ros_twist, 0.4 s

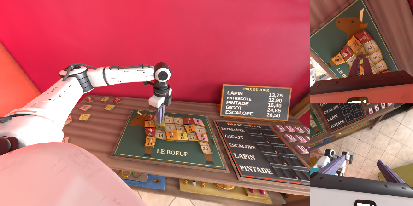R 335 -382 269, 0 0 -100, 0 -100 0, 128. L 460 251 60, 0 0 -100, 100 9 0, 12. Base. Head 36 38. Camera 140 51 468, 64 46 -62, 59 -81 0

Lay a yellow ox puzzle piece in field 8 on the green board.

right_twist: {linear: {x: 0.000, y: 0.000, z: 0.000}, angular: {x: 0.00, y: 0.00, z: 0.00}}
right_gripper: {position: 0.128}
left_twist: {linear: {x: 0.000, y: 0.003, z: -0.042}, angular: {x: 0.00, y: 0.00, z: -0.02}}
left_gripper: {position: 0.000}
cmd_vel: {linear: {x: 0.000, y: 0.000}, angular: {z: 0.000}}
head: {pan: 0.00, tilt: 0.00}
